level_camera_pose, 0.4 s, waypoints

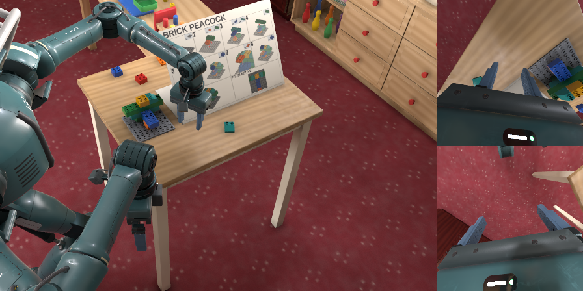R -114 864 564, 0 100 0, -6 0 100, 110. L -29 990 1004, -1 100 0, -90 -1 44, 50. Base. Camera 1077, 4 74 68, 100 -6 0
R471716391500600500494500600110 L493748501499600500410499544050 B500500500

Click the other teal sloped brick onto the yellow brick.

L515752507499600500401500516049
